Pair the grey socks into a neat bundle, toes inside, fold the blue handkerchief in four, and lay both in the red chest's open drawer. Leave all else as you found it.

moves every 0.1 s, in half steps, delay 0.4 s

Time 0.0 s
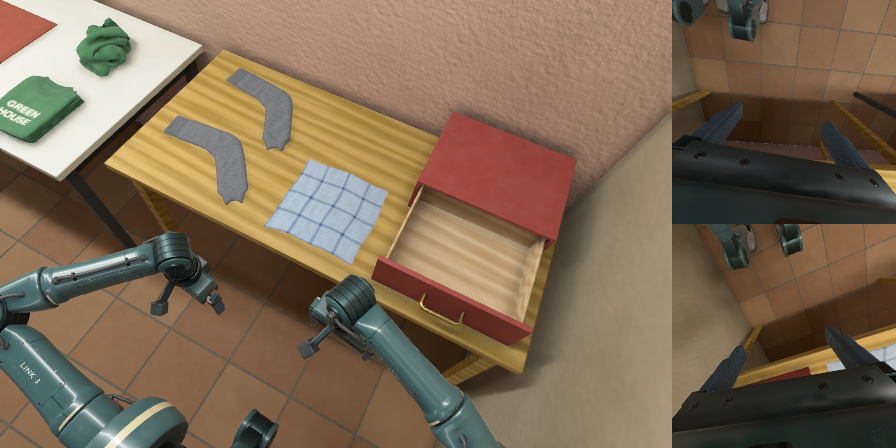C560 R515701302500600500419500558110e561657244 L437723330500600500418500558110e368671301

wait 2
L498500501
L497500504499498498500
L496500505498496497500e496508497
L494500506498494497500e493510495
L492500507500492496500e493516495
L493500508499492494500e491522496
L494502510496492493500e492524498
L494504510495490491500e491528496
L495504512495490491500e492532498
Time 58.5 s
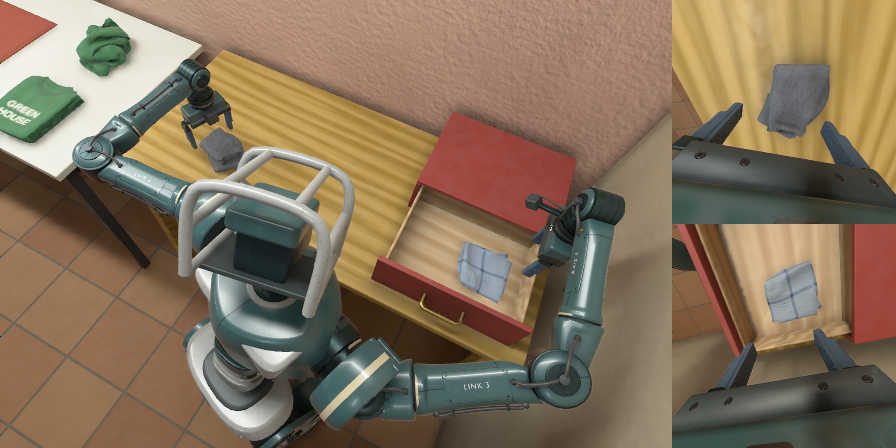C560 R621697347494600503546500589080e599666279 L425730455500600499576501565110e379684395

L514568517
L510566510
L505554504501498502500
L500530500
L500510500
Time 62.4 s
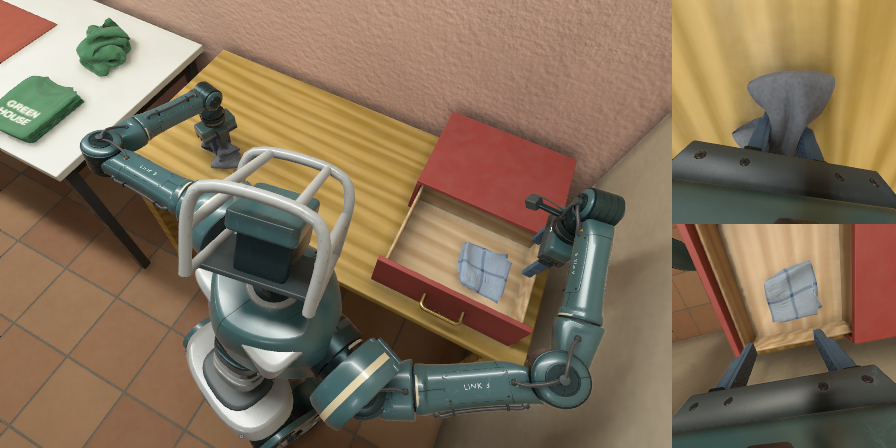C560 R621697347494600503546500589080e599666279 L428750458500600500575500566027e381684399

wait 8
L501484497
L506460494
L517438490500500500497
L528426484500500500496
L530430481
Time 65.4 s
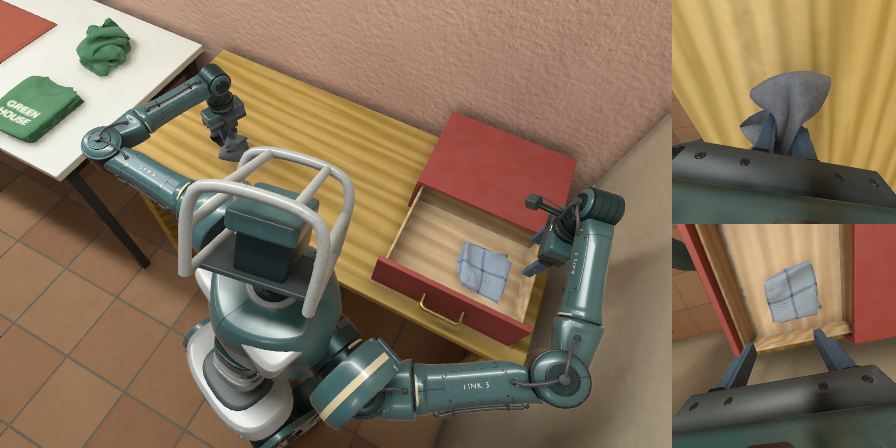C560 R621697347494600503546500589080e599666279 L439730452500600500578500562019e382683401

L610474439497528499500
L610474439499526498500
L610472439499526498500
Re500500500 L611472440499526498500e623510578
L610472439497526499500e636500564
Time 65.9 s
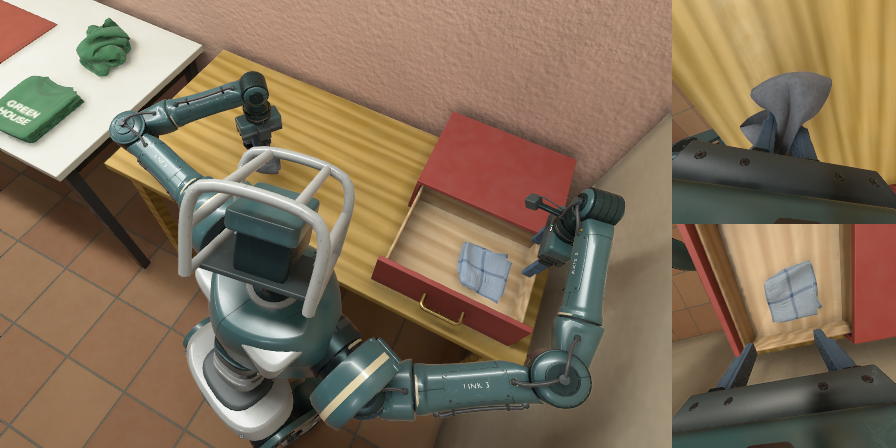C560 R621697347494600503546500589080e599666279 L466723437499600500590501544019e393685416

Re500500500 L612472438499526498500e636480550
L613476435499526498500e630456533
L613478435499526498500e624442518
L611482436499526498500e625442503
L611486436499526498500e624452493
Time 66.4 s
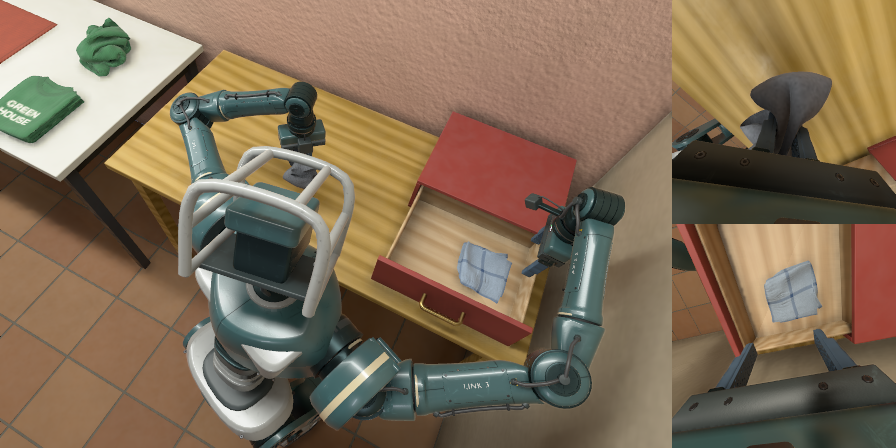C560 R621697347494600503546500589080e599666279 L494715421500600500598500522019e422689436

L611490436499526498500e625466483
L613492435499526498500
L613492435499526498500
L613494435499528498500
L614496437498528497500
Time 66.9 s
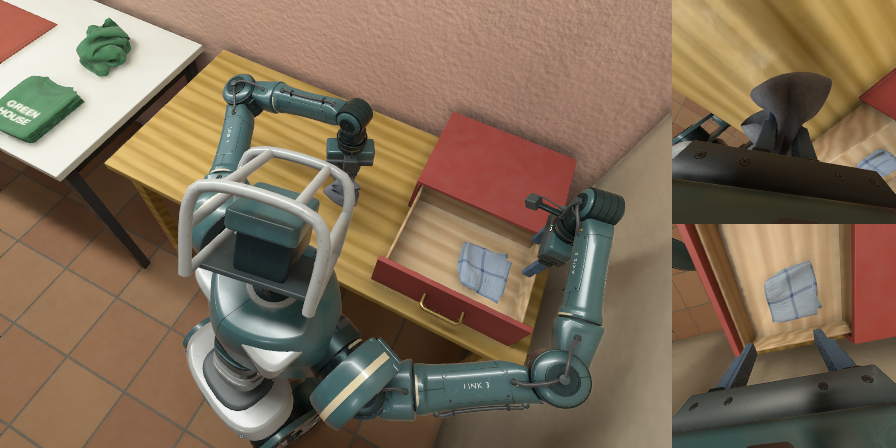C560 R621697347494600503546500589080e599666279 L523711404499600501600501499019e456676440

L615502438498526497500e605494437
L616508440499526498500e597494428
L615520443499528498500e593502421
L610534448499528498500e583516419
L589564458498522497500e567530435
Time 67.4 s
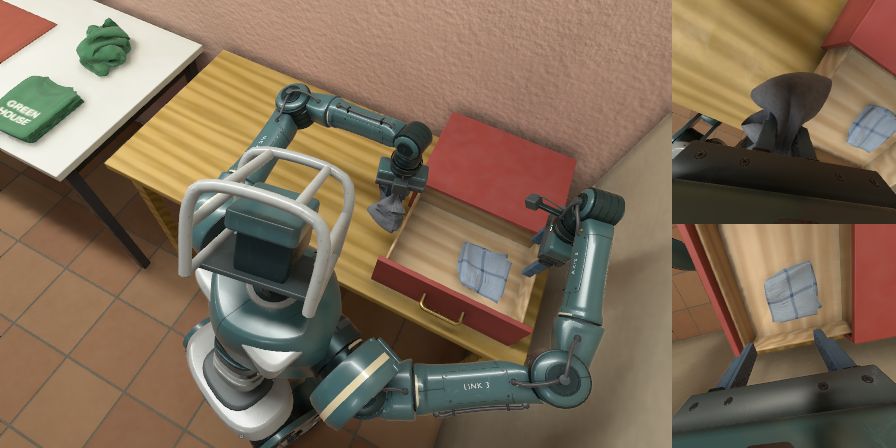C560 R621697347494600503546500589080e599666279 L549709388499600501597501477019e488672430

L561598470498512497500
L534614488499504498500
L515614498
L503592501
L499570503
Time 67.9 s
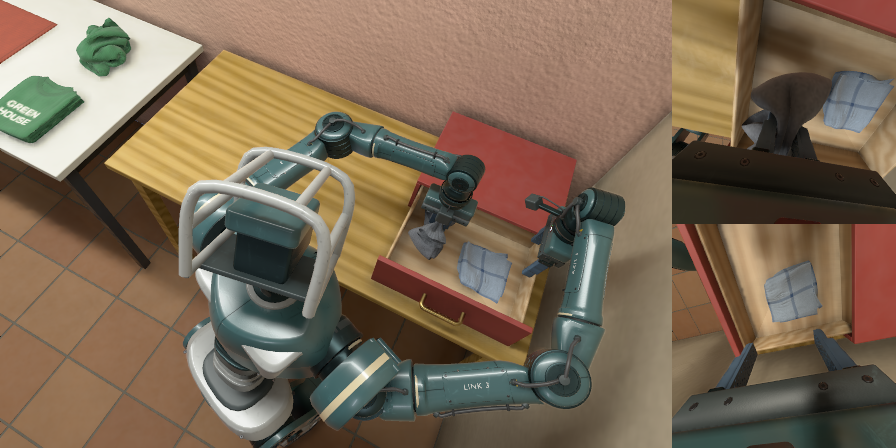C560 R621697347494600503546500589080e599666279 L576716374499600501590501456019e511674410

L499540503
hold
hold
hold
hold
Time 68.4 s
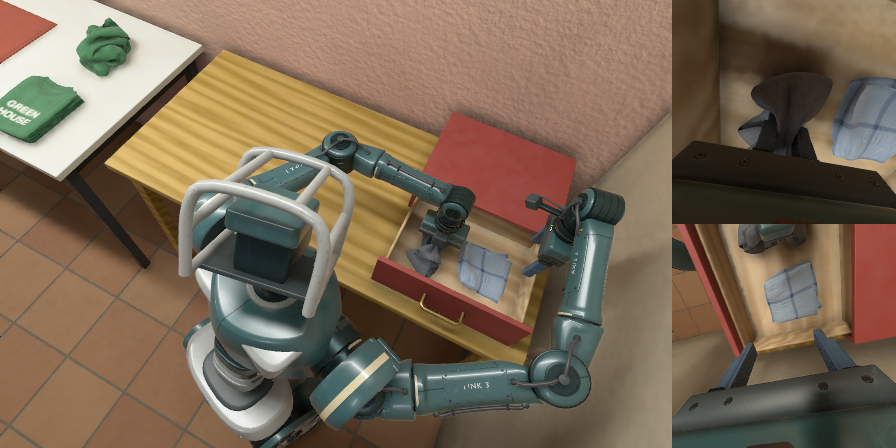C560 R621697347494600503546500589080e599667279 L580742372500600500589500454019e514688409

L500498500500500500514
L500498500500500500529
L500496500
L500496500500500500530
L500494500
L500494500500500500527
L500494500e498492501
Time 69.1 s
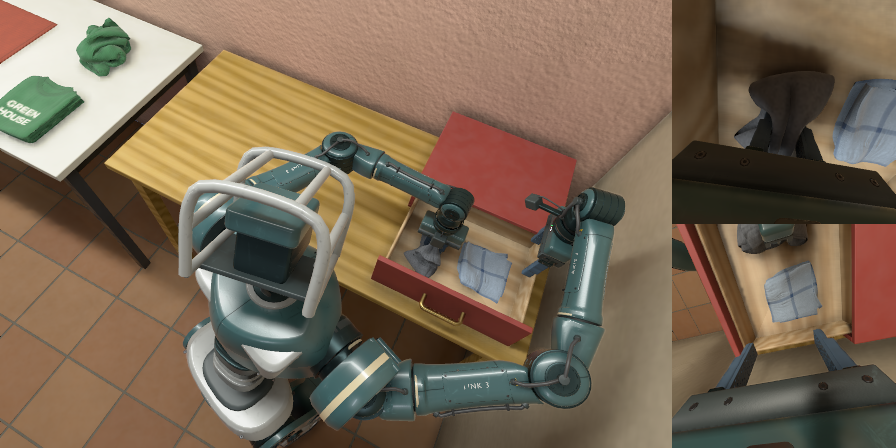C560 R621697347494600503546500589080e599667279 L580742372500600500589500454032e514688409

L500494500500500500524e498492501
L500494500e498494501
L500490500500500500509e498494501
L500466500e503478496
L500438500
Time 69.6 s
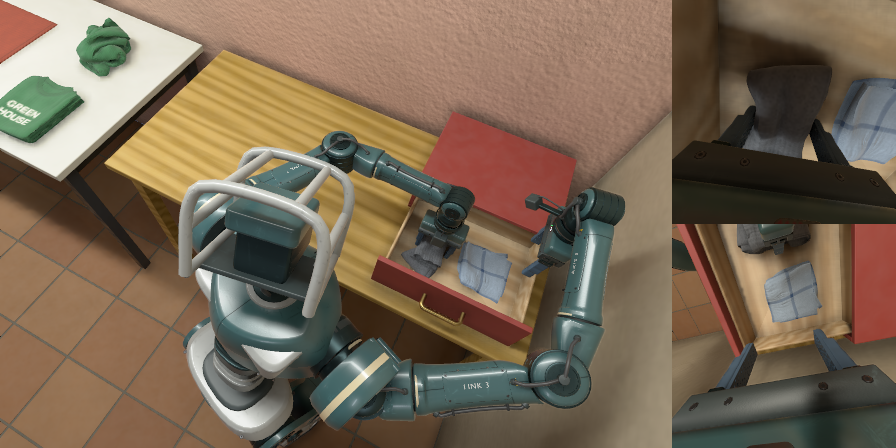C560 R621697347494600503546500589080e599666279 L580741372500600500589500454077e514688409

L497414499
L492400498
L479396496500502500500
L464400493
L455406493e477448513
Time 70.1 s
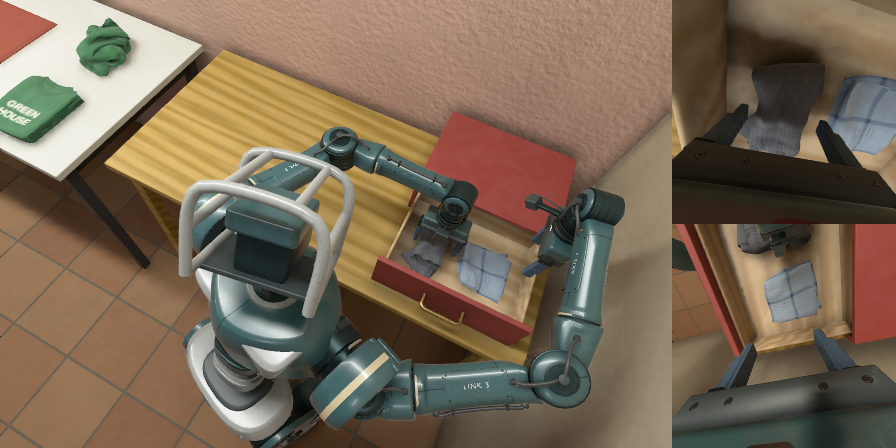C560 R621697347494600503546500589080e599667279 L580734372500600500589500454095e514683409

L458414494e472442511
L465430494e475444505
L474448494e479456500
L486472496
hold
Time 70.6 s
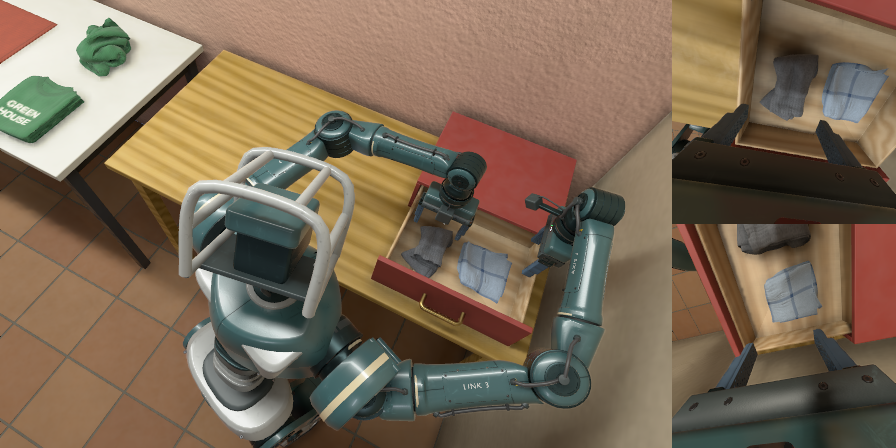C560 R621697347494600503546500589080e599666279 L574709371501600500589500454095e510671410

hold
hold
hold
hold
hold
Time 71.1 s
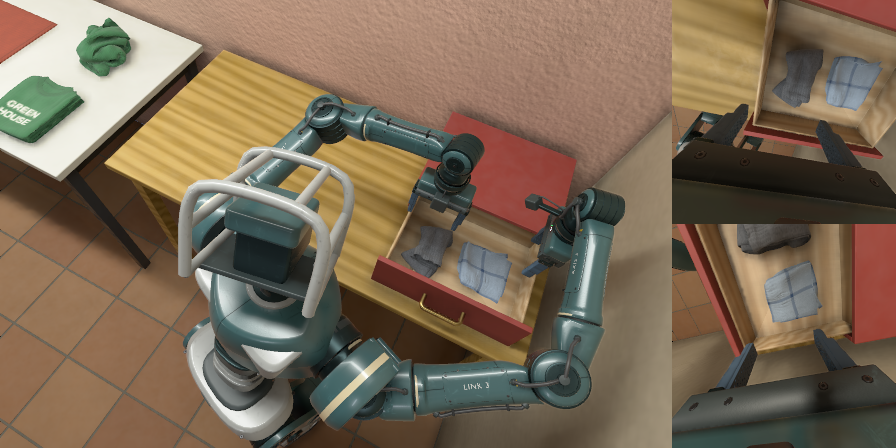C560 R621697347494600503546500589080e599666279 L568697370500600500589500454095e506661410

hold
hold
hold
hold
hold
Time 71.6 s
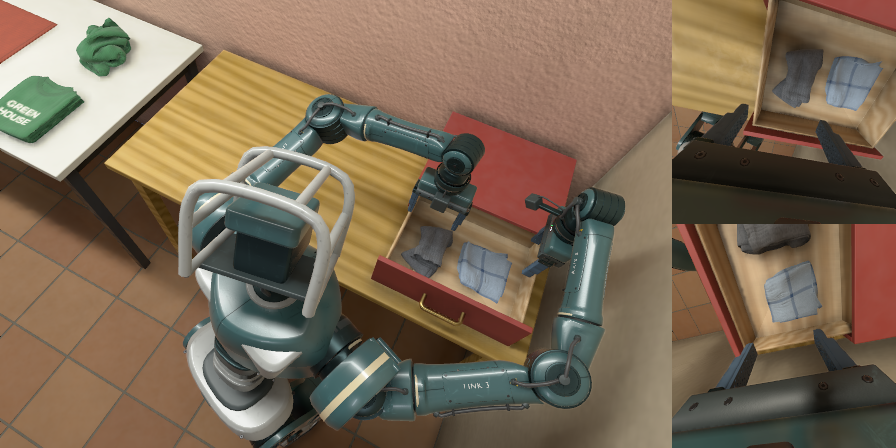C560 R621697347494600503546500589080e599666279 L568697370500600500589500454095e506661410

hold
hold
hold
hold
hold
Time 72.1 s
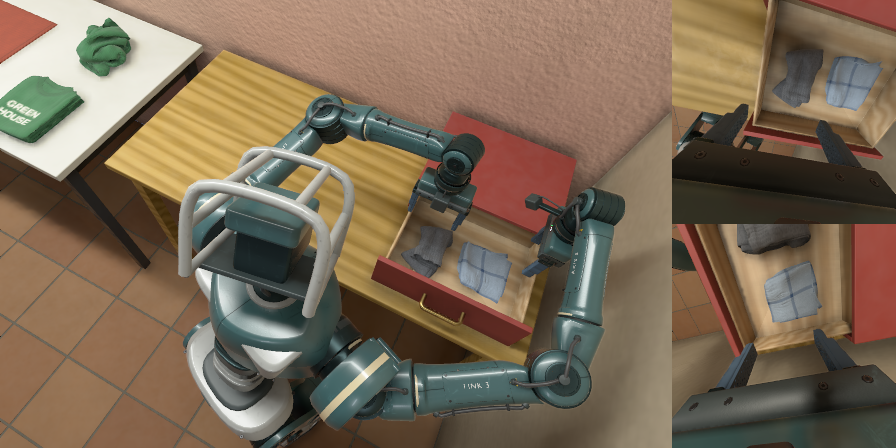C560 R621697347494600503546500589080e599666279 L568697370500600500589500454095e506661410

done
